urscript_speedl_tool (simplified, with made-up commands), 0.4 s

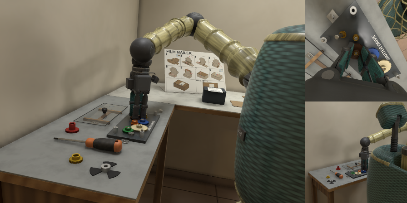R -34 256 807, 0 100 1, 39 1 -92, 24. Base. Camera 293, 2 25 97, 100 -9 0

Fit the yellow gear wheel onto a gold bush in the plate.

speedl(in_tool([-0.001, -0.001, -0.034, 0.00, 0.00, 0.00]), a=5)
rq_move(201)
set_base([0.000, 0.000, 0.000])
